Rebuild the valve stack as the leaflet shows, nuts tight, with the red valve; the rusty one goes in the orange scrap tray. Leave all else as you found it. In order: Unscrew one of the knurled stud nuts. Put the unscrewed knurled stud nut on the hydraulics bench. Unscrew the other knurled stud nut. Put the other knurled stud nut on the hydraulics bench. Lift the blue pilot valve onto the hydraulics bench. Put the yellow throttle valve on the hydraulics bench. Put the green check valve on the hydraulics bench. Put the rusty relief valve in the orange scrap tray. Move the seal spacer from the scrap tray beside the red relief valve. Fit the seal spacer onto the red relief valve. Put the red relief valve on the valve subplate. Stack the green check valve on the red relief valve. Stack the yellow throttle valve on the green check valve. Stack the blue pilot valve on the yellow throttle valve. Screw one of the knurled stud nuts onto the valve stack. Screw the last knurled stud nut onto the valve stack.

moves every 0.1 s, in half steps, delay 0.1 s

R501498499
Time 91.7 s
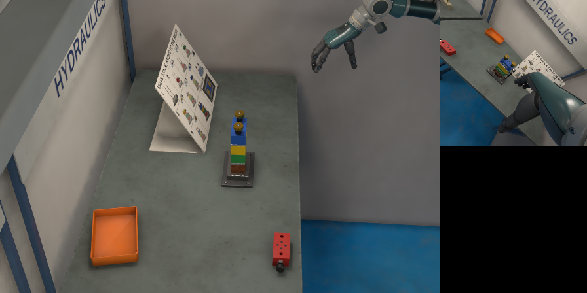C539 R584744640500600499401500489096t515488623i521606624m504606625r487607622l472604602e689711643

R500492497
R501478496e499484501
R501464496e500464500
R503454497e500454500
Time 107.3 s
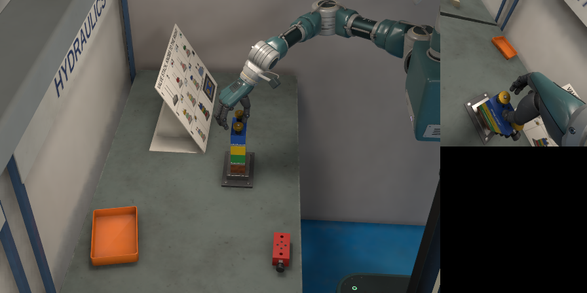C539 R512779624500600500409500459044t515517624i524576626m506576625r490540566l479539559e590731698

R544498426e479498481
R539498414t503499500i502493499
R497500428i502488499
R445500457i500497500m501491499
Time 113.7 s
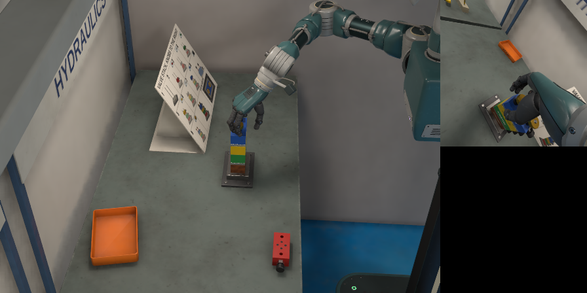C539 R517778609499600500409499458045t515517624i523575625m506578625r490540566l479539559e584731692

R449500530i500502500
R470498546i500501500m500501500
R479498548
R515498561t490503500e538492542
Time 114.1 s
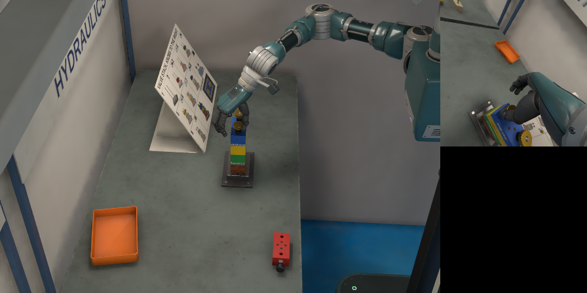C539 R507778612500600500409500458047t526514625i524576625m506576625r490540566l479539559e581731688

R552498568t486508500
R565498523t487510499
R556498464t497503499
R542498428t501500500
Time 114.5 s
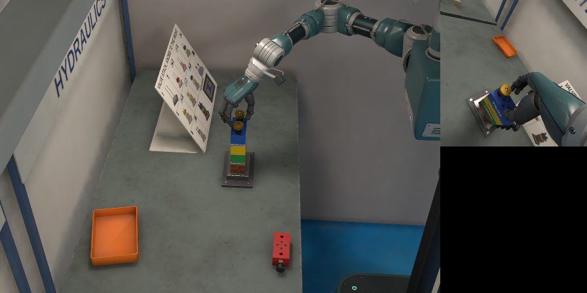C539 R514778623499600500409499459045t513518624i523580626m506577625r490540566l479539559e589730697

R537500416
R496500432i501490500m501495500
R444500458i500497500m501493499
R429500499i500500499m500498500e473494471
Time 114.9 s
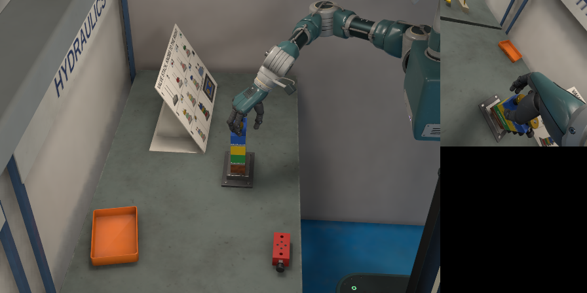C539 R517778609499600500409499458044t515518624i524576625m506578625r490540566l479539559e584731692

R451502531i500501500
R470498546m500501500
R479496548t494501500
R514498560t490502500
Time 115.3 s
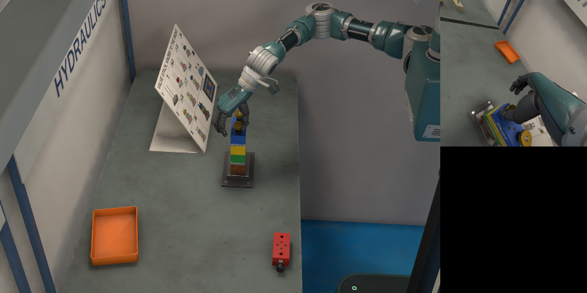C539 R507778612500600500409500458046t526515624i524576625m506576625r490540566l479539559e581730688

R552498568t483507500
R565498523t488509499
R556498464t497502500
R542498428t501500500
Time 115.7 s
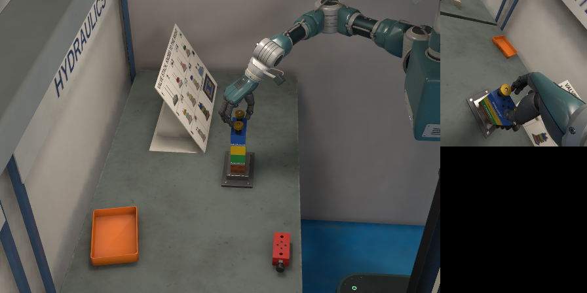C539 R513778623499600500409499459044t513518624i524576626m506577625r490540566l479539559e590730697

R537502418t503499500
R493500438i500493499m501493499e462498461
R440500463i500499500e456494453
R428500497m500499500
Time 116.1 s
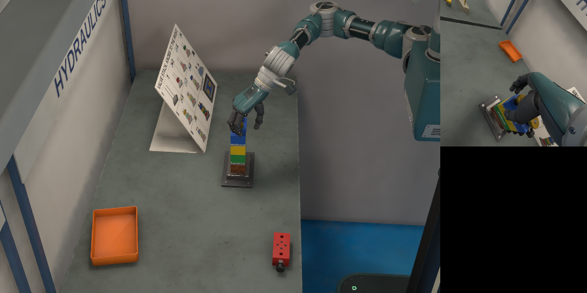C539 R515778609499600500409499458044t515517624i524575625m506577625r490540566l479539559e581730689

R452502527
R470496543
R479496548
R515498561
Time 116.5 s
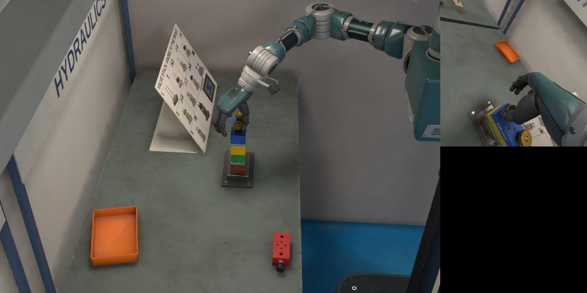C539 R506778612500600500409500458050t527511625i524576626m506576625r490540566l479539559e581730689

R552500565t489511500
R568502517t494508499
R556498461t499502500
R542498428
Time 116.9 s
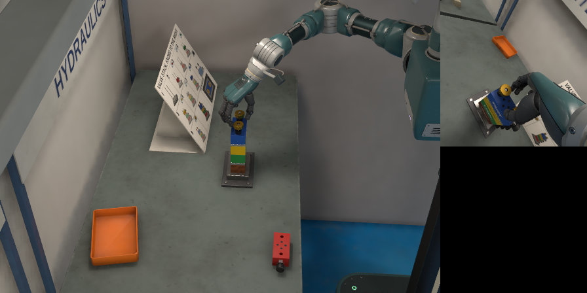C539 R514778622499600500409499459045t514518624i523581626m506576625r490540566l479539559e589731697

R536500423t501499500i501491499e471498472
R492500440t501499500i500493499m501493499
R440498463i500499500m500495499
R428500497m500499500
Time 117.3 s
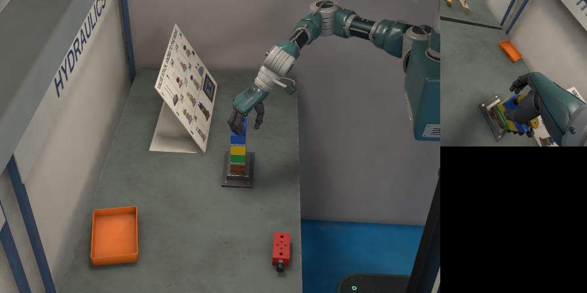C539 R516778609499600500409499458043t515518624i524575625m506576625r490540566l479539559e581731689

R451502529
R470498543
R479498542
R509500526
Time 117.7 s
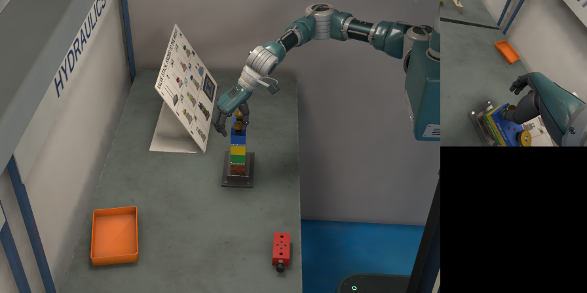C539 R507778612500600500409500458047t526514624i524576625m506576625r490540566l479539559e581731688

R539502510t484509500e523498526
R542502492t489512499e515496516
R525498490t497504500
R509498492t502500500
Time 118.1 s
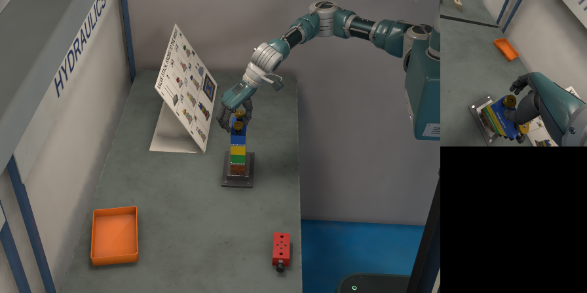C539 R511778616500600500409500458043t512518624i524576625m506576625r490540566l479539559e584731692

hold
hold
Rt501499500
R503498500
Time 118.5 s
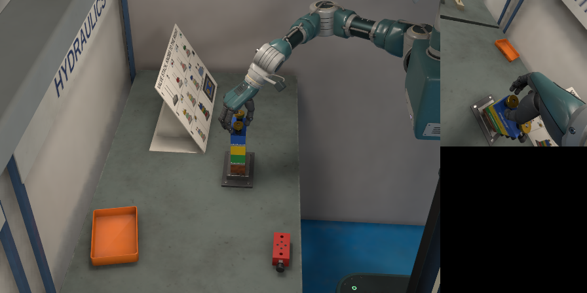C539 R512778615500600500409500458043t514518624i524576625m506576625r490540566l479539559e584730692

R504498501
hold
hold
hold
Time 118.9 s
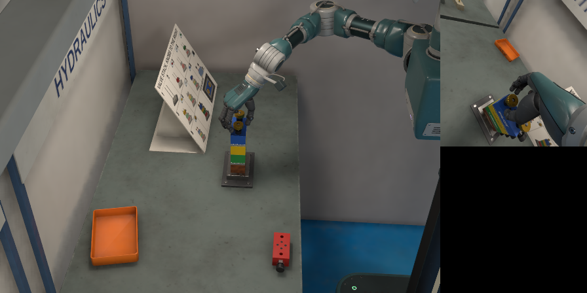C539 R512778615500600500409500458044t515517624i524576625m506576625r490540566l479539559e585730693

Rt500505500i500495500m500496500
Rm500495500
R503500497t500505500i500495500m500495500
Rt500504500i500495500m500495500
Rt500504500i500495500m500495500
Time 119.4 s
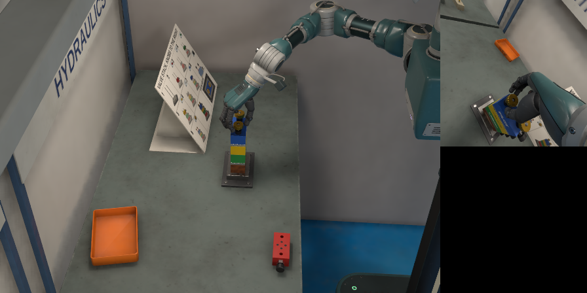C539 R512778615500600500409500458034t515522624i524571625m506571625r490540566l479539559e585730693

R501500499t500504500i500494500m500495500
Rt500504500i500494500m500495500
Rt501500500i500494500m500499500
Rt500503499i499498499m500499499
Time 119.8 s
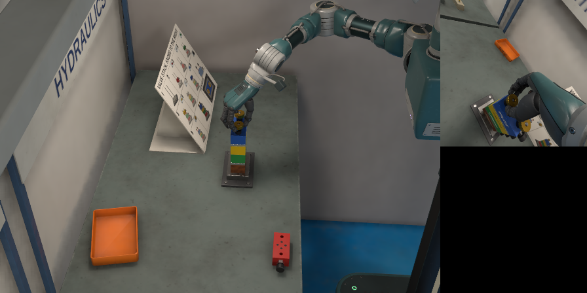C539 R512778615500600500409500458025t515525625i524565626m506566626r490540566l479539559e585730693

Rt501512497i499495498m500495498r500500498l500500499
Rt501517495i498494497m500493497r500500497l501500497
Rt501516496i499493498r500500497
R503498497m499492497r500500497l501500497
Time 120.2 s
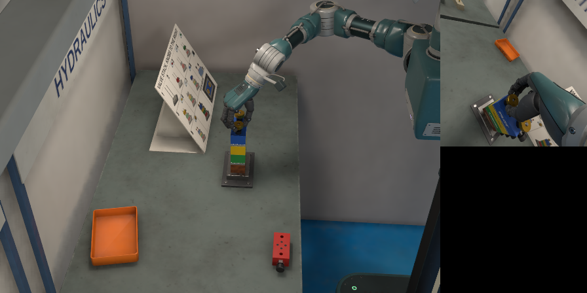C539 R512778615500600500409500458022t515528624i524564625m507566625r490540563l479539557e585731693

Rr500500497
Rt501514497r500500497l500500498
hold
Rr500500497l500500498
